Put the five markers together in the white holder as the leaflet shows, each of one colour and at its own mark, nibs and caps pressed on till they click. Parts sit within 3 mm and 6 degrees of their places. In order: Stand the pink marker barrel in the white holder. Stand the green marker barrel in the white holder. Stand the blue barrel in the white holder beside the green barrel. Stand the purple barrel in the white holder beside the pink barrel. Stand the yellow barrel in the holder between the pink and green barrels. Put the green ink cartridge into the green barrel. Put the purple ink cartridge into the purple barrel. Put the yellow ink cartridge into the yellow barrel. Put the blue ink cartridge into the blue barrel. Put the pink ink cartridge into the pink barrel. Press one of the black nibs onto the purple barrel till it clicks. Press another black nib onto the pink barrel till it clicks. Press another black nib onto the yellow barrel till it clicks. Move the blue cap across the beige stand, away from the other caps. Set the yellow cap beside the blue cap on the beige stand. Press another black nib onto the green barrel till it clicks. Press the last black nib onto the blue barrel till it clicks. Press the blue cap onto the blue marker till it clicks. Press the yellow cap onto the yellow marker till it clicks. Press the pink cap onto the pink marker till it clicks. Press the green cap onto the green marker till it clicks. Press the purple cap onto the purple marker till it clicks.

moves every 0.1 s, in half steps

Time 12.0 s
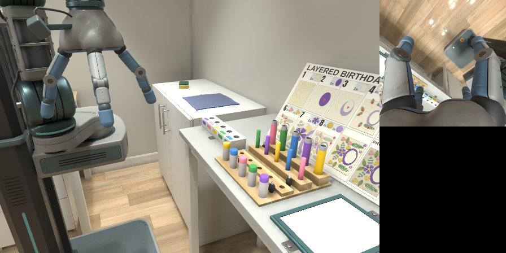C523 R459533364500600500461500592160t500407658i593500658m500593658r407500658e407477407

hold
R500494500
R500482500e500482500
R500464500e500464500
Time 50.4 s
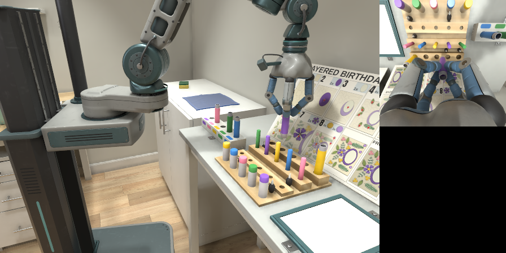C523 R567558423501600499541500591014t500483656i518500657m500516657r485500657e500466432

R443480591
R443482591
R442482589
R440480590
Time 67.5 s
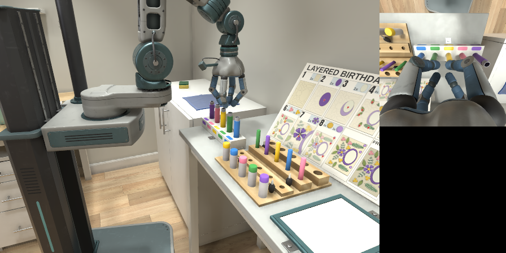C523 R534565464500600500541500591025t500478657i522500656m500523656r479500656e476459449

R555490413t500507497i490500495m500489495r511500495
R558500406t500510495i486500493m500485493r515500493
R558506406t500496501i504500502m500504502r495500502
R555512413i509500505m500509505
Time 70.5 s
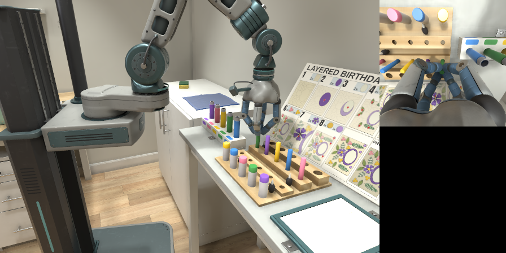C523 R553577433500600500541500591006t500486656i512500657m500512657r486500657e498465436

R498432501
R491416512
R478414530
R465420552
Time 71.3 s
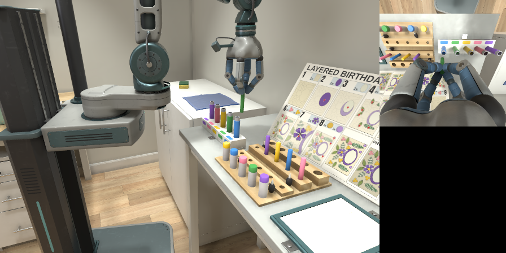C523 R541548450501600500541500591006t500486656i512500657m500512657r486500657e472459442

R463474553
R473486538
R481496524
R490502515
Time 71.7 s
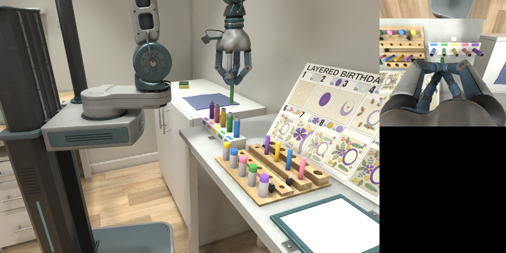C523 R534544459501600500541500591006t500486656i512500657m500512657r486500657e466459444

R497504506501500502500
hold
hold
hold
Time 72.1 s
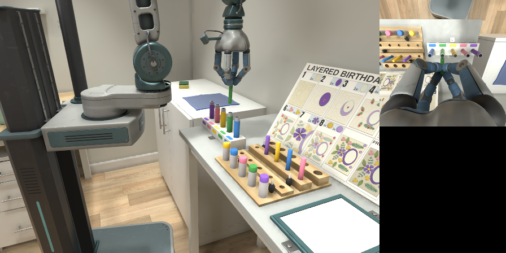C523 R534545459500600500541500591006t500486656i512500657m500512657r486500657e467459444

hold
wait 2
R503514501
R503528501
R501536502
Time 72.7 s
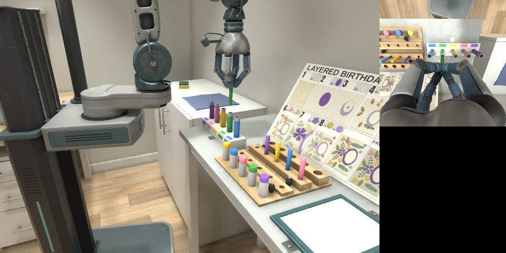C523 R534547459500600500541500591006t500486656i512500657m500512657r486500657e468459444

R498534501
R500530500
R500526500
R500528500
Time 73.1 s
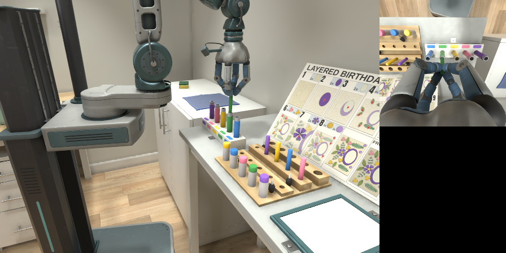C523 R534554460500600500541500591006t500486656i512500657m500512657r486500657e471459445

R500534500
R500544500
R500550500
R500546500
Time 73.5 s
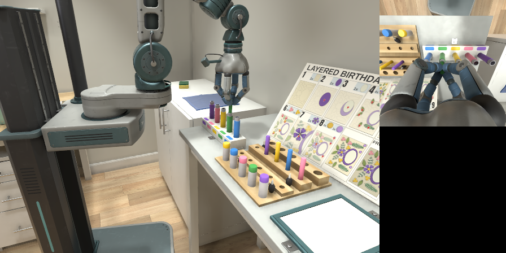C523 R534563460499600500541500591006t500486656i512500657m500512657r486500657e475459446

R500538500
R500526500
R500516500t500508496m500483490
hold
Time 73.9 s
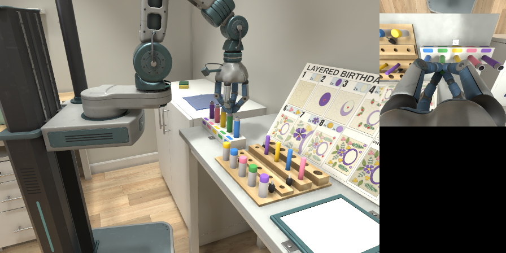C523 R534569460500600500541500591006t500486656i512500657m500512657r486500657e479459447

R500502500
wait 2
Rt500504498i492500496m500491495r509500496
Rt500501500i499500500m500501500r499500500
Rt500498500i502500500m500502500r498500500
Rt500496500i504500500m500504500r496500500
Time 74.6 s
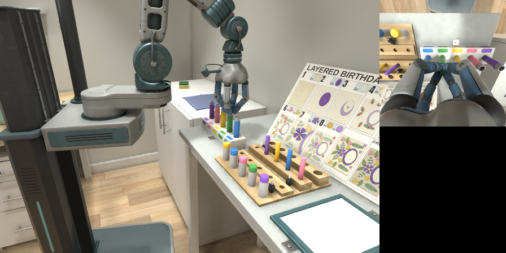C523 R534570460500600500541500591010t500485657i513500657m500514658r484500657e480459447

hold
Rt500498500
Ri504500500m500504500r498500500
Rt500499501
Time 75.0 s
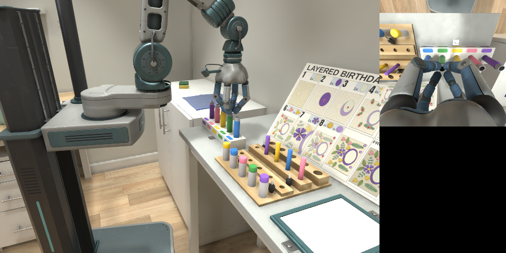C523 R534570460500600500541500591016t500482656i517500657m500517657r482500657e480459447

Ri503500500m500503500
Rt500499501
Rm500501500
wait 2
R502490495
R507480487t500497500i503500500m500503500r497500500
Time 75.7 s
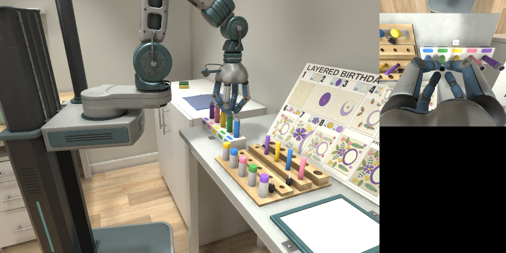C523 R535569459500600500541500591020t500480657i519500657m500520657r481500657e479459447

R520474466
R534478442
R549486423
R553494414
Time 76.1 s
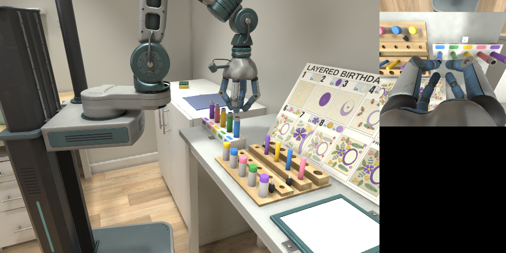C523 R541564449500600500541500591026t500478657i522500657m500522657r478500657e481460442

R554502408
R554506408
R550512417
R542518431
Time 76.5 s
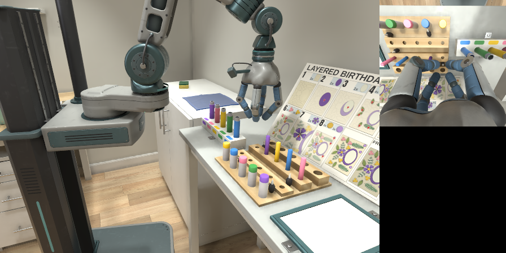C523 R552565430499600500541500591026t500477658i522500657m500523657r478500657e492463434

R531522449
R520522466
R511520483
R505514493
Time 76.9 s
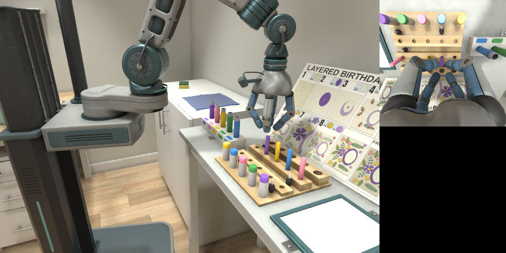C523 R557570422499600500541500591026t500477658i522500657m500523657r478500657e498465430

R503508496
hold
R500502500
hold
hold
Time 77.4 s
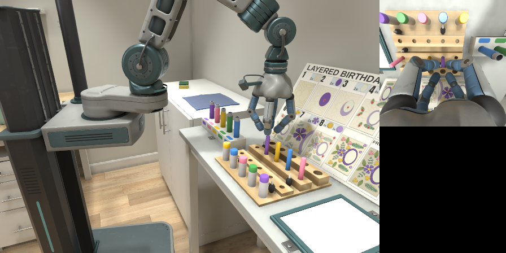C523 R558571422500600500541500591026t500477658i522500657m500523657r478500657e498466430

hold
R498510501
R498520501t500505500i496500500m500495500r504500500
R498526501
R498526501t500505500i496500500m500495500
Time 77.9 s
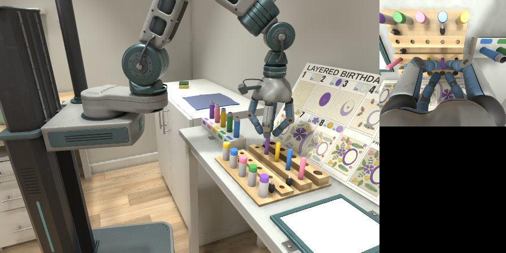C523 R557575422500600500541500591020t500481658i520500657m500520657r480500657e500467430

R498522501t500505500i496500500m500495500r504500500
R500518500t500505500i496500500m500495500r504500500
R500512500t500505500i496500500m500495500r504500500
Rt500505500i495500500m500495500r504500500
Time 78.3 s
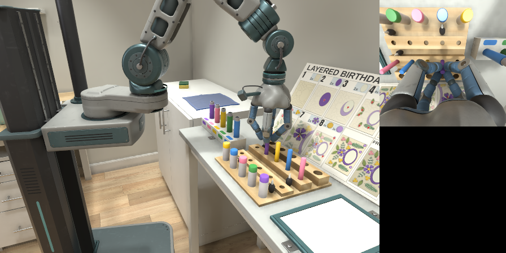C523 R557579422500600500541500591010t500486658i516500657m500515658r484500657e502468430

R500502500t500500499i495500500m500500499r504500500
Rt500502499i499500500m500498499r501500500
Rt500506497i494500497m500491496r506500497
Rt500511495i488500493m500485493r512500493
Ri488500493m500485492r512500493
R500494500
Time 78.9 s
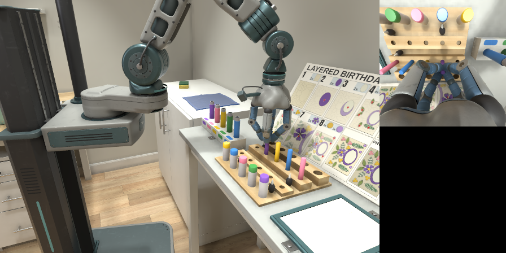C523 R557579422500600500541500591007t500488658i513500657m500514658r487500657e502468430

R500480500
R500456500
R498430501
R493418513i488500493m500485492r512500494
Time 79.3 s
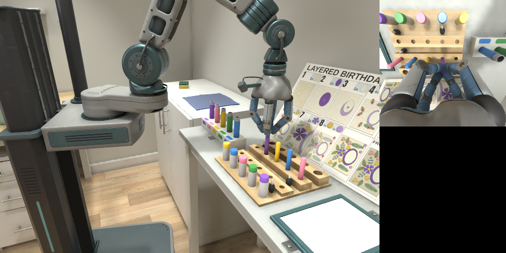C523 R557570422500600500541500591007t500488658i513500657m500514658r487500657e497465430

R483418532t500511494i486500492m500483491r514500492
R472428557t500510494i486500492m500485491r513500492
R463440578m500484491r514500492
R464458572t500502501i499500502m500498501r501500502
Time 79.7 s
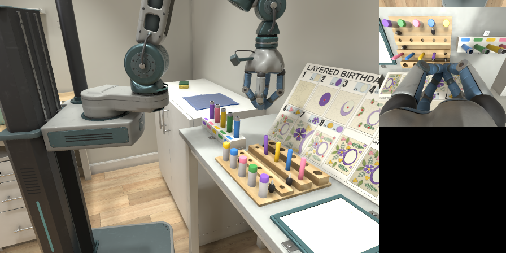C523 R552555432500600500541500591000t500491656i510500656m500510656r489500655e486461436

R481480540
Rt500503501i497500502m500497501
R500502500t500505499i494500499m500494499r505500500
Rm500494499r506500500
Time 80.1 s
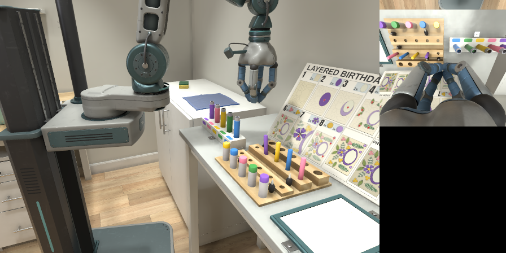C523 R549552437500600500541500591003t500489659i512500659m500511659r488500659e483460438

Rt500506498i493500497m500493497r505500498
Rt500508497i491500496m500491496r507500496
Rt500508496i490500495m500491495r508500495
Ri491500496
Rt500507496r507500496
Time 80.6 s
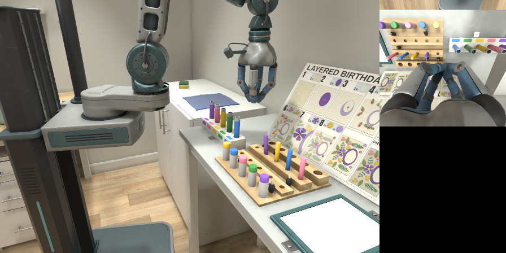C523 R549552437500600500541500591001t500490659i511500659m500510659r489500659e483460438

hold
R503504494t500504497i494500496m500494496r505500497
R507510484t500496498i502500498m500502498r497500498
R515524469t500487500i510500498m500510498r490500499
R524538452t500486500i512500499m500512499r489500500
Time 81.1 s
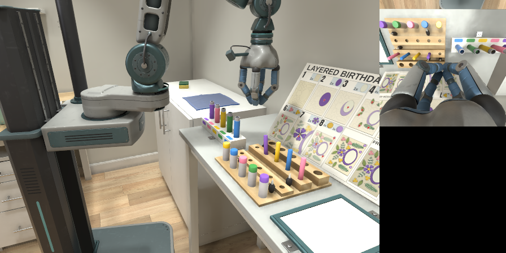C523 R551555434500600500541500591009t500486658i514500658m500513658r486500657e485461437

R528550443t500491500
R527554446t500497499m500505500
R521550459i502500500
R513542474
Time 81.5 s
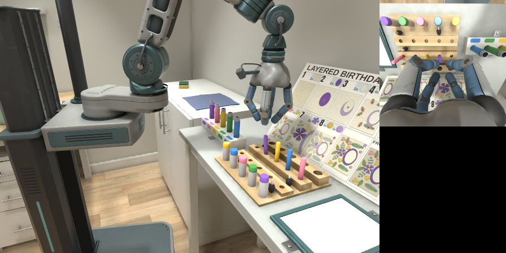C523 R556566424499600500541500591027t500477658i523500658m500523657r477500658e495464431

R507532487t500501500i499500500r500500499
R502522495
R499512498
R500506500
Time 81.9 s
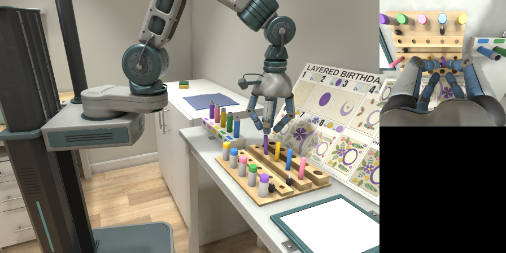C523 R557571422499600500541500591026t500478658i523500658m500523657r477500657e498466430

hold
hold
hold
R495508503
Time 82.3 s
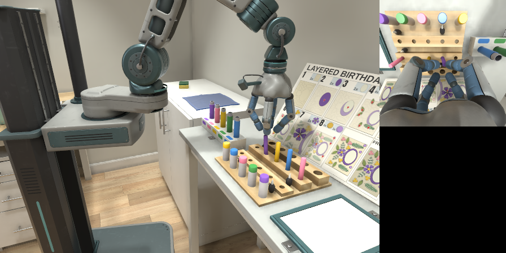C523 R557571422500600500541500591026t500478658i522500658m500523657r477500657e498466430

R493518504t500505500i495500500m500495500r504500500
R493526504
R496528502t500505500i495500500m500495500r504500500
R500524500t500505500i495500500m500495500r504500500
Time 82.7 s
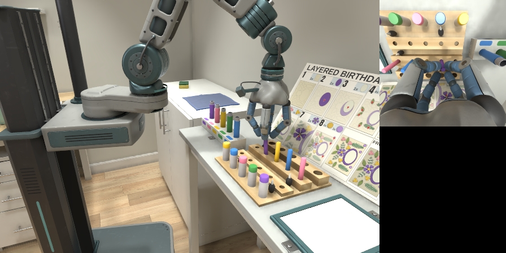C523 R556577422500600500541500591016t500483658i518500658m500518657r481500657e500466430

R500518500t500505500i495500500m500495500r504500500
R500512500t500506500i495500500m500495500r504500500
R500506500t500506500i495500500m500495500r504500500
Rt500500499i494500500m500500499r502500501
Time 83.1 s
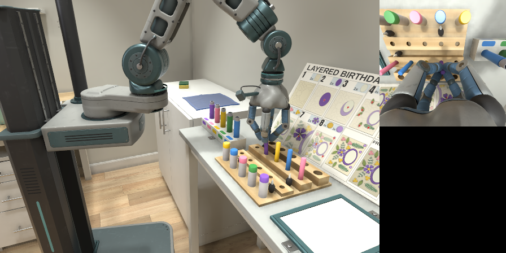C523 R556579422500600500541500591008t500488659i513500658m500515659r484500658e501467430

Rt500505497i493500496m500492496r506500497
Rt500509495i487500492m500485492r512500493
R500502500t500513493i483500488m500480489r518500489
hold
R500492500
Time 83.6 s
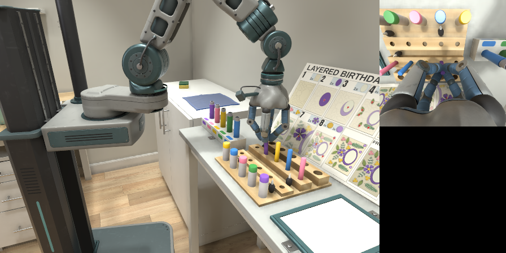C523 R556579422500600500541500591006t500489657i511500657m500514657r486500657e502467430

R500480500
R498456501
R499432503
R493418513
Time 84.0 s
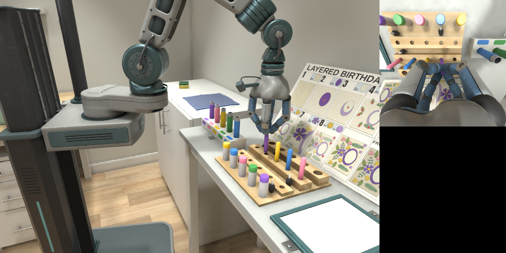C523 R556570423500600500541500591006t500489657i511500657m500514657r486500657e497465431

R485418531
R474428556
R465440577
R458452589
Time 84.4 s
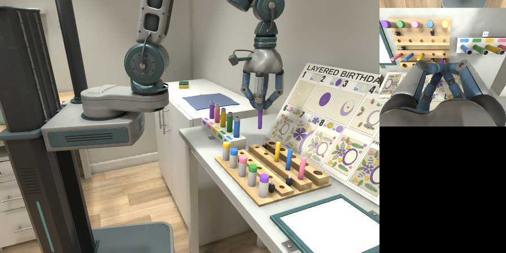C523 R551555433500600500541500591006t500489657i511500657m500514657r486500657e485461436

R453462597
R450470601
R449474601
R450476601i484501491r517501490
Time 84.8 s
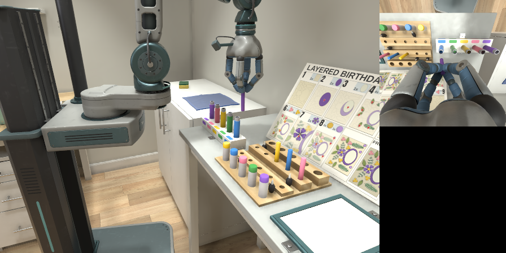C523 R541548453500600500541500591006t500489657i511500657m500514657r486500657e473459443

R451476602
R451478602
R450478601
R451482598
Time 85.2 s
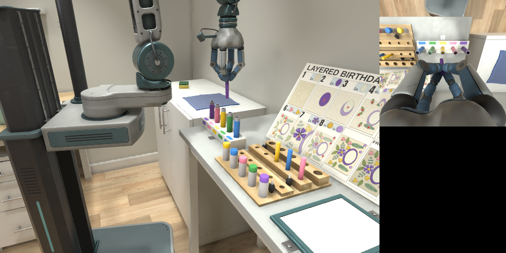C523 R531543474500600500541500591006t500489657i511500657m500514657r486500657e466459448

R455488593
R462496580
R469504560
R480510538
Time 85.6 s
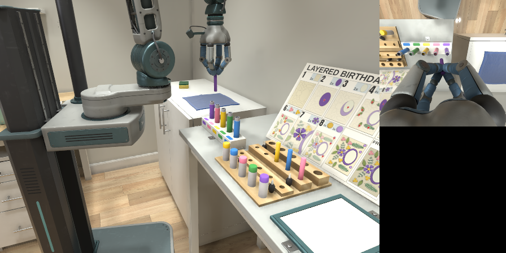C523 R522542491500600499541501591006t500489657i511500657m500514657r486500657e464459453

R491514521
R496512509
R496508502
R500504500t500511494i484501491m499481489r517501490
